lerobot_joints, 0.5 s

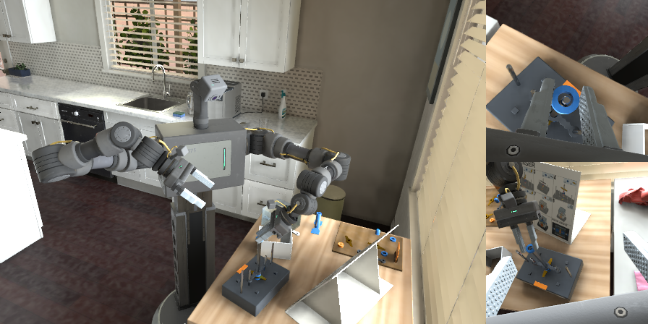R joints 113 49 -75 123 -56 9 -60, 506 -120 490, 41 71 -58, 86 -50 0, 110. L joints 90 34 -85 99 -67 34 -136, 474 95 251, -34 -59 -73, -87 50 0, 27. Torso joints 816. Base. Camera 1372 -379 1016, -83 36 -42, 38 92 4
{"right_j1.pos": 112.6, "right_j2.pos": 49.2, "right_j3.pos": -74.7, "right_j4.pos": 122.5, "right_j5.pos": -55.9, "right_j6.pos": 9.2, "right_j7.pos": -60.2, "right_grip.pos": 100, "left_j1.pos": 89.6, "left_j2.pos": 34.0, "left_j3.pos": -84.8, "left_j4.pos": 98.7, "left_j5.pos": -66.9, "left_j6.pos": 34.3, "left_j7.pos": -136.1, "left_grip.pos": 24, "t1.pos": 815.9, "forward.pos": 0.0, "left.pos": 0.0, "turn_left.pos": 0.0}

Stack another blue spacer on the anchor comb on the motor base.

{"right_j1.pos": 112.6, "right_j2.pos": 49.3, "right_j3.pos": -74.7, "right_j4.pos": 122.6, "right_j5.pos": -55.9, "right_j6.pos": 9.2, "right_j7.pos": -60.2, "right_grip.pos": 100, "left_j1.pos": 83.3, "left_j2.pos": 33.3, "left_j3.pos": -88.3, "left_j4.pos": 96.0, "left_j5.pos": -63.5, "left_j6.pos": 29.7, "left_j7.pos": -141.7, "left_grip.pos": 19, "t1.pos": 815.9, "forward.pos": 0.0, "left.pos": 0.0, "turn_left.pos": 0.0}
